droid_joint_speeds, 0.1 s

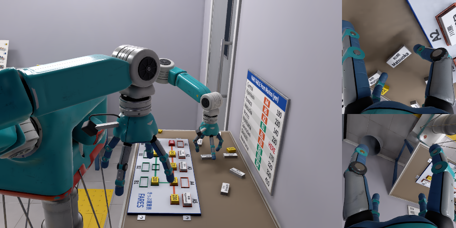R joints 124 92 -94 119 -59 95 153, 368 -330 1118, 0 0 -100, 22 98 0, 126, tips 0 -73 123, 72 0 123, 0 72 123, -72 0 123. L joints 83 58 -86 87 -85 74 -120, 540 283 866, 0 -1 -100, -97 -26 0, 72, tips 0 43 123, 91 0 113, 0 -42 123, -96 0 108. Torso joints 406. Base. Camera 480 -838 1435, -8 93 -35, 99 10 3

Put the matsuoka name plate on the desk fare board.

[0.00, -0.01, 0.00, 0.00, 0.00, 0.00, 0.00, 0.00, 0.000, 0.000, 0.000, 0.000, 0.000, 0.000, 0.000, 0.000, 0.000, 0.000, 0.000, 0.000, -0.01, -0.01, 0.00, -0.05, 0.01, 0.00, -0.04, 0.43, 0.000, 0.000, 0.000, 0.000, 0.000, 0.000, 0.000, 0.000, 0.000, 0.000, 0.000, 0.000, 0.000, 0.000, 0.000, 0.00]
